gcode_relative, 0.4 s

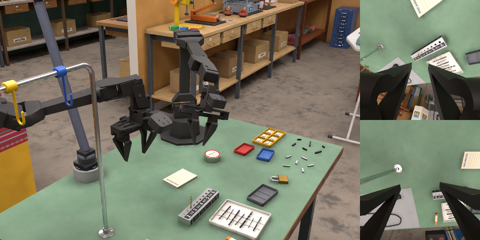R 290 -51 208, -2 -4 -100, 3 100 -4, 66. L 367 146 192, 15 -44 -88, 62 74 -26, 28. Camera 982 -737 734, -56 72 -40, 79 62 0

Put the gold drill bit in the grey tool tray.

T2 G91 G1 X22.5 Y-16.9 Z-32.3 A-6.6 B-8.9 C-11.5 S27.9
